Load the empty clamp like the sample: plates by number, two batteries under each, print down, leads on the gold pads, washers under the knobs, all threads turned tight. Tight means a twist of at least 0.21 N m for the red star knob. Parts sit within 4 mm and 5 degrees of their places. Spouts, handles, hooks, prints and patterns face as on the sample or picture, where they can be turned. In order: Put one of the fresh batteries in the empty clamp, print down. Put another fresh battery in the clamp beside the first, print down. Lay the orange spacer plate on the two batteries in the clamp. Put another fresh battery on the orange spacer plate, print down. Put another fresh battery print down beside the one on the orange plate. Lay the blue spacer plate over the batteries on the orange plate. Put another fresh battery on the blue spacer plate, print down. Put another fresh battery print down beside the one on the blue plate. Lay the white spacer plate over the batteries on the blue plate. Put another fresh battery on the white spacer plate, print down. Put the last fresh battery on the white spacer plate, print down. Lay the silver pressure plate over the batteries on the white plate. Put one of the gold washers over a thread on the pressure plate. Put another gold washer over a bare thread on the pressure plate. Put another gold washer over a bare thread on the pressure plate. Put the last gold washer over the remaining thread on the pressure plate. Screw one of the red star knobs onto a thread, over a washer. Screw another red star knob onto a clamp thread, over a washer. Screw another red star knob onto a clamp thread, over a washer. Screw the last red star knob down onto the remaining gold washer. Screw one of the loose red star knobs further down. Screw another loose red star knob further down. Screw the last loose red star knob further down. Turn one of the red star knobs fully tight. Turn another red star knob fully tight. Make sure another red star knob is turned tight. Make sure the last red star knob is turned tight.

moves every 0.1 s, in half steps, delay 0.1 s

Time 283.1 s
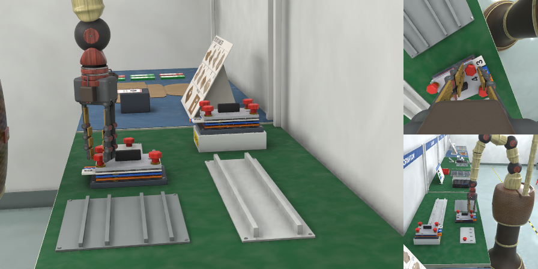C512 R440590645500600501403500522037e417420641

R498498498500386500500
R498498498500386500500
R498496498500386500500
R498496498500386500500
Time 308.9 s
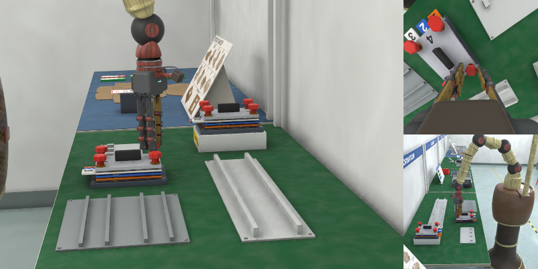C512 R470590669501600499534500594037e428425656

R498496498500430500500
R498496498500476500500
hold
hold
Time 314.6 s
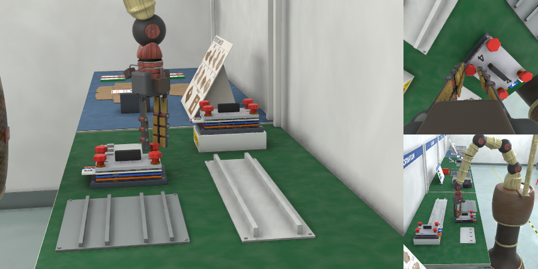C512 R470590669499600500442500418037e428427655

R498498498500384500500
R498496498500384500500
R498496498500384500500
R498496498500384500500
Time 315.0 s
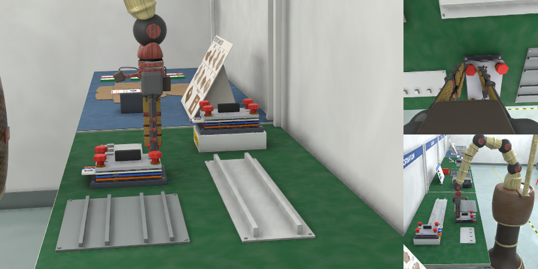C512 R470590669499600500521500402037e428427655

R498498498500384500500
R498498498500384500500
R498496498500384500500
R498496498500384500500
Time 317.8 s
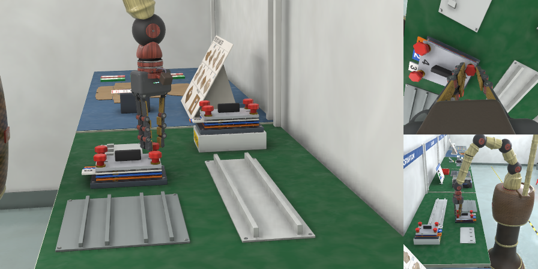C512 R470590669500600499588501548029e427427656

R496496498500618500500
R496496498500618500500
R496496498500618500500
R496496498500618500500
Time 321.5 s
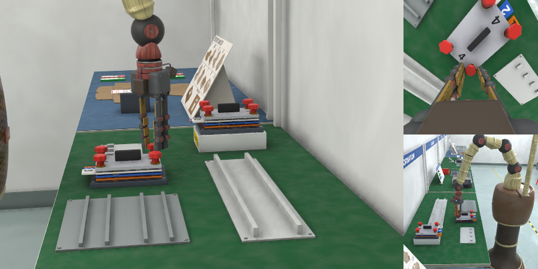C512 R470590669501600500413501550036e427426655

R498498498500386500500
R498498498500386500500
R496498498500386500500
R498496498500386500500
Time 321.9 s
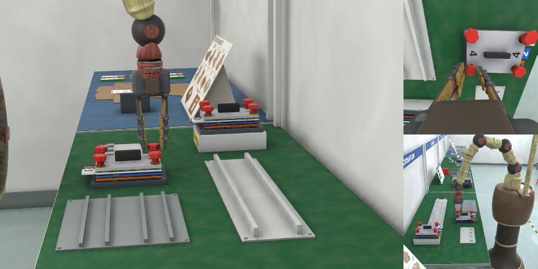C512 R470590669500600501404500471036e427427655

R498496498500386500500
R500496498500386500500
R498496498500386500500
R498496498500386500500
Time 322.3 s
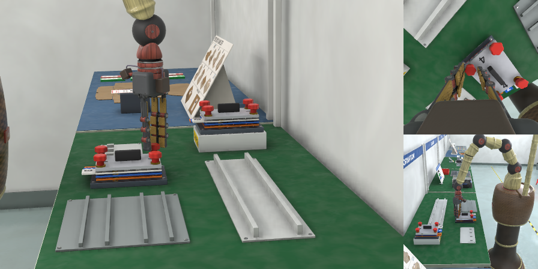C512 R470590669499600500455500411036e427427655

R498498498500386500500
R500498498500386500500
R498496498500386500500
R498496498500386500500
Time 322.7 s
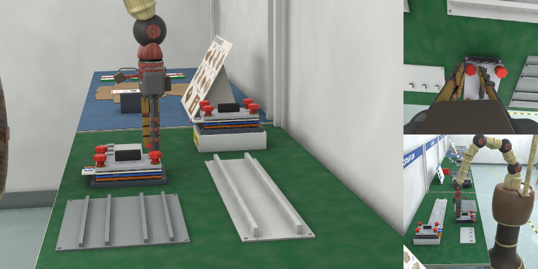C512 R470591669499600500533500406036e427427655

R498496498500386500500
R498498498500386500500
R498498498500386500500
R498498498500386498500
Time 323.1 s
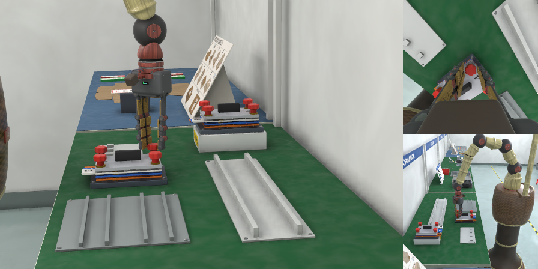C512 R470590669499600499591500459036e427427656

R498496498500386498500
R498496498500386500500
R498496498500394500500
R498496498500430500500
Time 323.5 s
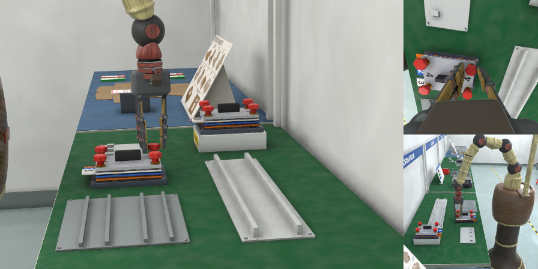C512 R470591669500600499592500538036e427427656

hold
hold
hold
R500498498500500500483
hold
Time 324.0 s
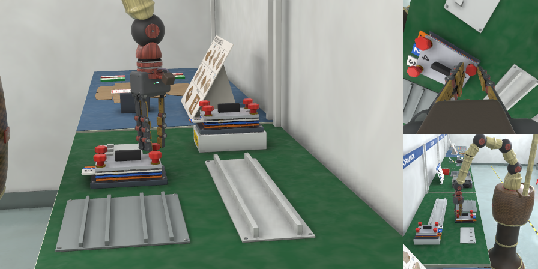C512 R470590669500600499576501564036e427427656

hold
R498496498
hold
hold
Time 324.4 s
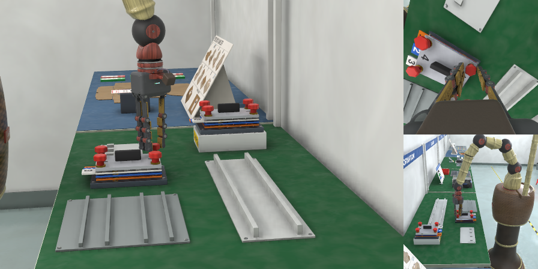C512 R470591669500600499576501565034e427427656

hold
hold
R496496498502524500500
R496496498502566500500
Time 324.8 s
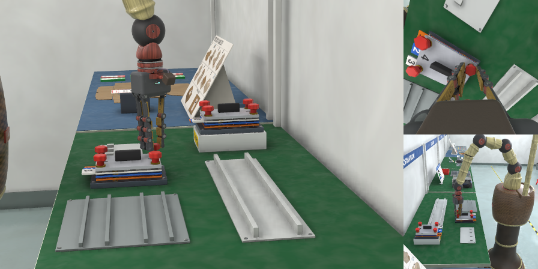C512 R471591669500600499576501565029e427427656

R496496498500600500500
R496496498500612500500
R496496498500612500500
R498496498500612500500
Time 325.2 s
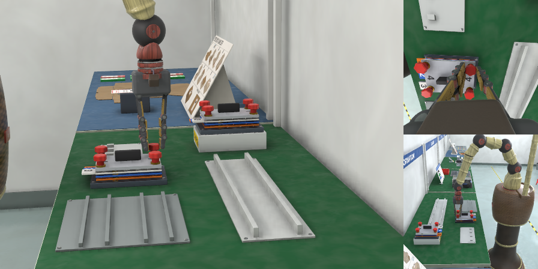C512 R470591669500600499599500511029e427427656

R498496498500612500500
R498496498500614500500
R498496498500614500500
R498496498500612500500
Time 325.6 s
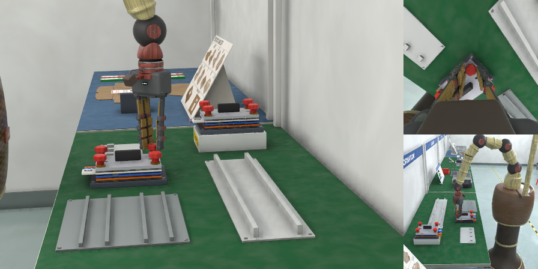C512 R470591669499600499577500436029e427427656

R498496498500612500500
R498496498500614500500
R498496498500614500500
R498496498500614500500
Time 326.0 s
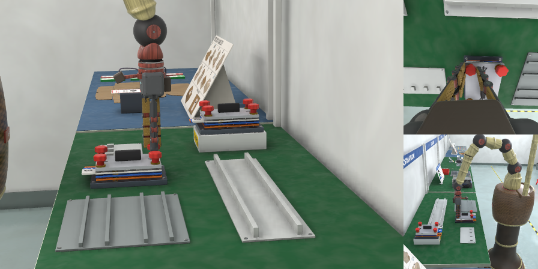C512 R470591669499600500508500400029e427427655

R498496498500612500500
R498496498500612500500
R498496498500614500500
R498496498500614500500
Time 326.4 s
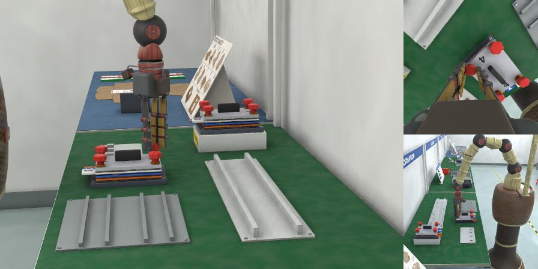C512 R470591669499600501435500424029e427427655

R498496498500614500500
R498494498500614500500
R498494498500614500500
R498494498500614500500
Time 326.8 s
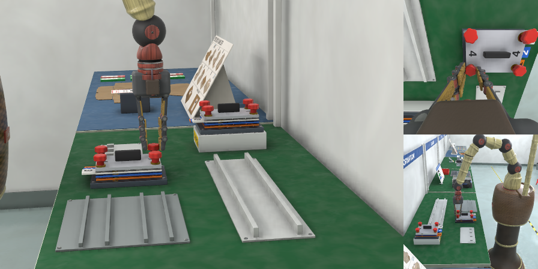C512 R470591669500600501400500493029e427427655

R498494498500616500500
R498496498500616500500
R498496498500594500500
R498496498500556500500
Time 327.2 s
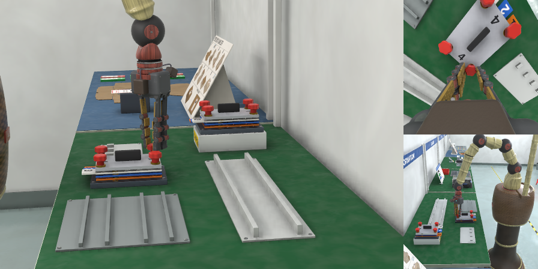C512 R470591669501600501426500567029e427427655

R500496498500526500500
hold
hold
hold
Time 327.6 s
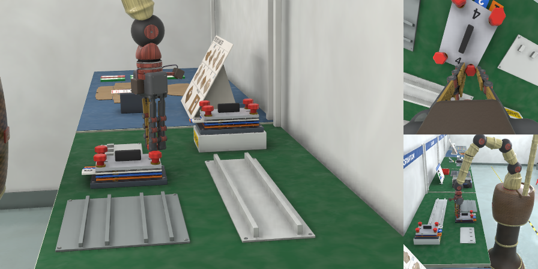C512 R470591669500600500445500584029e427427655

R500496498500500498510
R500496498500500498507
hold
hold
hold
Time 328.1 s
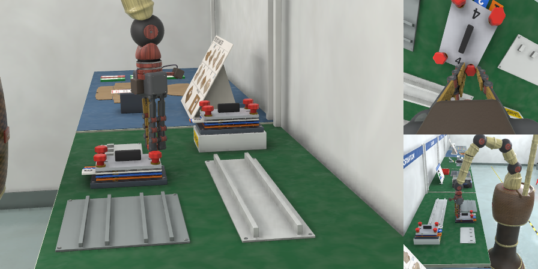C512 R470591669501600500445500584030e427427655

hold
R496494498500478500500
R496492498500436500500
R496486498500404500500
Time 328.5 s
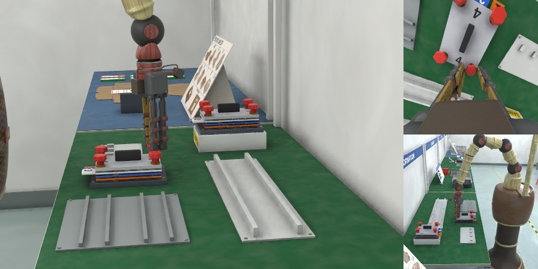C512 R470590669501600500441500581036e427427655

R496482498500392500500
R498482498500390500500
R498484498500390500500
R491488491500390500500
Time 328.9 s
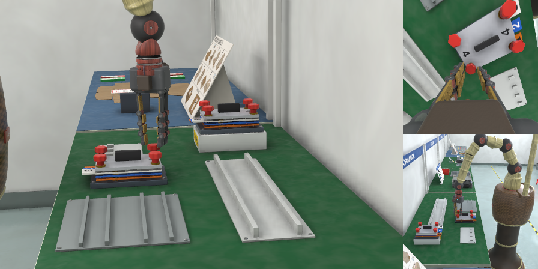C512 R470588669501600501402500522036e426425655

R479492482500390500500
R462496469500390500500
R447496456500390500500
R436496445500390500500
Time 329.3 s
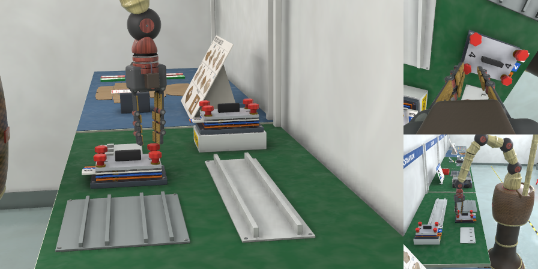C512 R466587666500600501415500447036e424423653

R424498441500390500500
R424496439500390500500
R424496439498390500500
R434498445498390500500
